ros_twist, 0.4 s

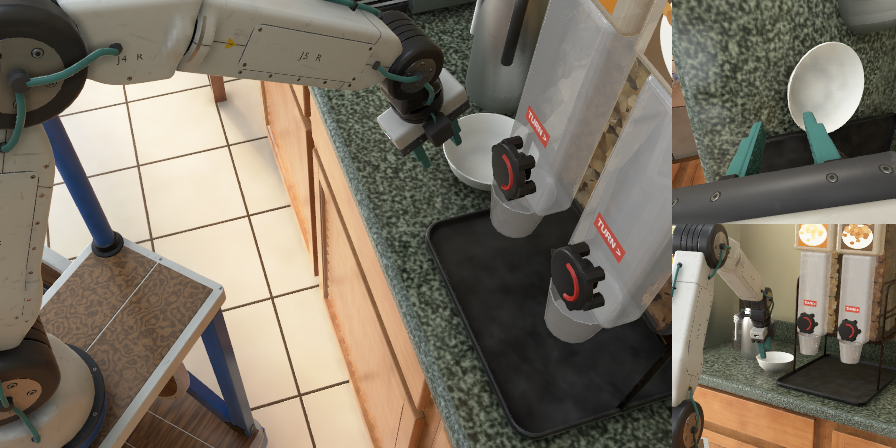R 572 515 1021, 20 32 -93, 49 79 38, 44. Camera 762 -145 1773, -28 51 -81, 88 47 -1

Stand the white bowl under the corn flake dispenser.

twist: {linear: {x: 0.040, y: 0.050, z: -0.103}, angular: {x: 0.00, y: 0.00, z: 0.00}}
gripper: {position: 0.044}
